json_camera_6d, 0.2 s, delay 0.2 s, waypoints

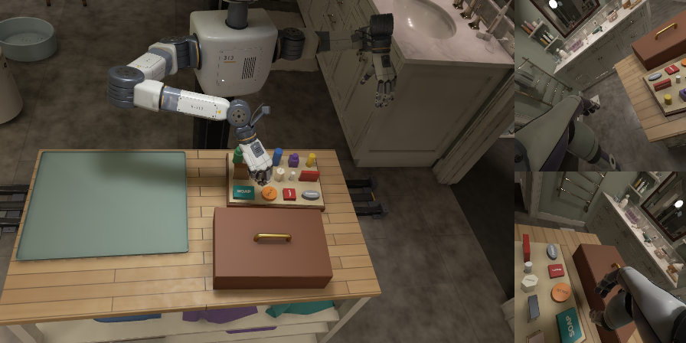R 0 14 1262, -15 63 76, 69 62 -37, 28, tips 15 26 125, 23 69 126, 6 68 126, -10 40 66, -22 39 60. L 397 -275 1399, -15 61 77, -33 -77 54, 96, tips 15 12 123, 21 -106 124, 4 -106 125, -13 -107 122, -28 -104 102. Base. Camera 1153, 15 -61 -77
{"right": {"position": [0.000, 0.014, 1.262], "rotation": [0.708, -0.470, 0.527, 0.689, 0.621, -0.372], "gripper": 0.028, "thumb": [0.015, 0.026, 0.125], "index": [0.023, 0.069, 0.126], "middle": [0.006, 0.068, 0.126], "ring": [-0.010, 0.040, 0.066], "little": [-0.022, 0.039, 0.060]}, "left": {"position": [0.397, -0.275, 1.399], "rotation": [-0.931, 0.174, -0.321, -0.332, -0.770, 0.545], "gripper": 0.096, "thumb": [0.015, 0.012, 0.123], "index": [0.021, -0.106, 0.124], "middle": [0.004, -0.106, 0.125], "ring": [-0.013, -0.107, 0.122], "little": [-0.028, -0.104, 0.102]}, "base": [0.000, 0.000, 0.000]}

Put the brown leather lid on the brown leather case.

{"right": {"position": [0.019, 0.046, 1.231], "rotation": [0.817, -0.354, 0.455, 0.556, 0.695, -0.457], "gripper": 0.027, "thumb": [0.015, 0.026, 0.125], "index": [0.023, 0.069, 0.126], "middle": [0.006, 0.068, 0.126], "ring": [-0.010, 0.041, 0.066], "little": [-0.021, 0.039, 0.060]}, "left": {"position": [0.396, -0.275, 1.399], "rotation": [-0.931, 0.174, -0.321, -0.332, -0.770, 0.545], "gripper": 0.096, "thumb": [0.015, 0.012, 0.123], "index": [0.021, -0.106, 0.124], "middle": [0.004, -0.106, 0.125], "ring": [-0.013, -0.107, 0.122], "little": [-0.028, -0.104, 0.102]}, "base": [0.000, -0.001, 0.000]}
